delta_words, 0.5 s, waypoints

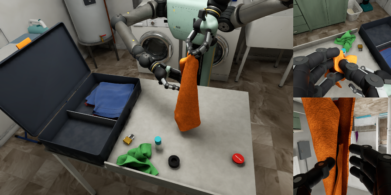R 99 597 673, 69 22 -69, 71 0 71, 24, tips 0 -21 144, 23 20 146, 0 20 146, -23 20 147. L 136 392 627, -52 66 -54, -72 0 69, 2, tips 0 3 144, 23 -13 143, 0 -17 149, -23 1 145. Base. Camera 853, -7 70 71, 99 10 0

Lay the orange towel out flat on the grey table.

R right 11 down 6 near 20 tipaway 0 close 15t500503501i500496500m500496500r500496500 L right 0 tipaway 0 close 2t500478485i500500500m500524490r500509495 B500500500
